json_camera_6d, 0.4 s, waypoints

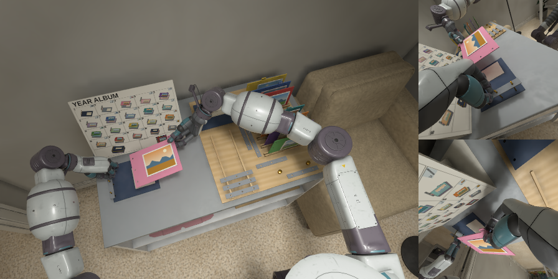R -153 5 1038, -80 59 -11, 16 38 91, 0, tips 22 47 152, 30 65 154, 6 65 154. L -428 151 1055, 3 44 90, -95 30 -12, 0, tips 22 -49 152, 30 -67 154, 6 -71 154. Base. Camera 1080, 0 -44 -90
{"right": {"position": [-0.153, 0.005, 1.038], "rotation": [-0.579, -0.711, 0.399, 0.155, 0.384, 0.910], "gripper": 0.000, "thumb": [0.022, 0.047, 0.152], "index": [0.030, 0.065, 0.154], "middle": [0.006, 0.065, 0.154]}, "left": {"position": [-0.428, 0.151, 1.055], "rotation": [0.320, 0.847, -0.425, -0.947, 0.298, -0.119], "gripper": 0.000, "thumb": [0.022, -0.049, 0.152], "index": [0.030, -0.067, 0.154], "middle": [0.006, -0.071, 0.154]}, "base": [0.000, 0.000, 0.000]}

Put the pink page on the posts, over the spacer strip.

{"right": {"position": [-0.153, 0.005, 1.038], "rotation": [-0.579, -0.711, 0.399, 0.154, 0.386, 0.910], "gripper": 0.000, "thumb": [0.024, 0.068, 0.144], "index": [0.029, 0.052, 0.148], "middle": [0.006, 0.057, 0.150]}, "left": {"position": [-0.428, 0.167, 1.087], "rotation": [0.320, 0.846, -0.425, -0.947, 0.299, -0.119], "gripper": 0.000, "thumb": [0.023, -0.055, 0.150], "index": [0.030, -0.064, 0.153], "middle": [0.006, -0.068, 0.153]}, "base": [0.000, 0.000, 0.000]}
